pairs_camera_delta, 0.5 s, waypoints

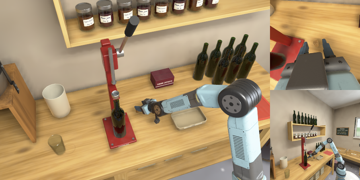R 33 96 1368, -52 0 85, 73 -51 45, 50. Camera 1148, -2 -68 -73

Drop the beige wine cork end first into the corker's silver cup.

position x=-17 y=+15 z=+45 grip=-12
